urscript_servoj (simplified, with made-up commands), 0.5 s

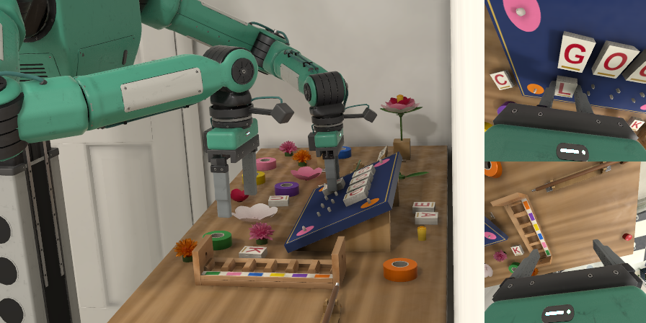R joints 57 56 -66 113 -108 94 -127, 516 -288 197, -1 -1 -100, 0 -100 1, 110. L joints 51 44 -73 102 59 -83 61, 543 222 73, 4 1 -100, 10 -99 0, 37. Torso joints 756. Base. Camera 972 -1443 578, -35 90 -25, 94 34 -8
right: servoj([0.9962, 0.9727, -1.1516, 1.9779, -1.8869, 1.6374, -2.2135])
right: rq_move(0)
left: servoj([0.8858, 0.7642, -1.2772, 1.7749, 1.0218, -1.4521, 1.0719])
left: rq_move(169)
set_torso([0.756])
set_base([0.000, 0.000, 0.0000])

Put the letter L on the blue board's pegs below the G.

left: servoj([0.8839, 0.7624, -1.2774, 1.7692, 1.0237, -1.4496, 1.0670])
left: rq_move(134)
set_base([0.000, 0.000, -0.0002])
